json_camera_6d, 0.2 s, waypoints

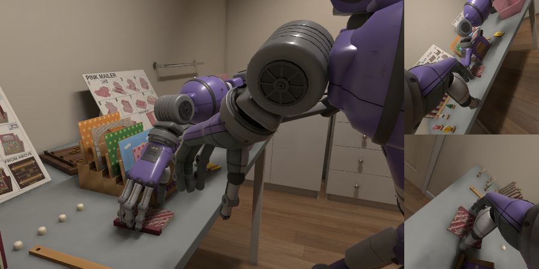R -110 158 610, -14 94 31, -34 25 -91, 92, tips 15 -7 125, 21 100 125, 3 100 125, -13 101 122. L 12 85 414, -14 94 32, 53 34 -78, 58, tips 15 -11 125, 21 -83 125, 4 -83 125, -12 -84 122. Base. Camera 1146, 0 -96 -27
{"right": {"position": [-0.110, 0.158, 0.610], "rotation": [0.932, 0.228, -0.283, -0.337, 0.252, -0.907], "gripper": 0.092, "thumb": [0.015, -0.007, 0.125], "index": [0.021, 0.100, 0.125], "middle": [0.003, 0.100, 0.125], "ring": [-0.013, 0.101, 0.122]}, "left": {"position": [0.012, 0.085, 0.414], "rotation": [0.838, -0.059, 0.543, 0.528, 0.340, -0.778], "gripper": 0.058, "thumb": [0.015, -0.011, 0.125], "index": [0.021, -0.083, 0.125], "middle": [0.004, -0.083, 0.125], "ring": [-0.012, -0.084, 0.122]}, "base": [0.000, 0.000, 0.000]}

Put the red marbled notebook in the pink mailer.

{"right": {"position": [-0.111, 0.165, 0.610], "rotation": [0.932, 0.228, -0.283, -0.337, 0.252, -0.907], "gripper": 0.092, "thumb": [0.015, -0.007, 0.124], "index": [0.021, 0.101, 0.125], "middle": [0.004, 0.100, 0.125], "ring": [-0.013, 0.100, 0.122]}, "left": {"position": [0.012, 0.086, 0.414], "rotation": [0.838, -0.059, 0.542, 0.528, 0.340, -0.778], "gripper": 0.057, "thumb": [0.015, -0.010, 0.125], "index": [0.021, -0.082, 0.125], "middle": [0.004, -0.084, 0.125], "ring": [-0.012, -0.084, 0.122]}, "base": [0.000, 0.000, 0.000]}
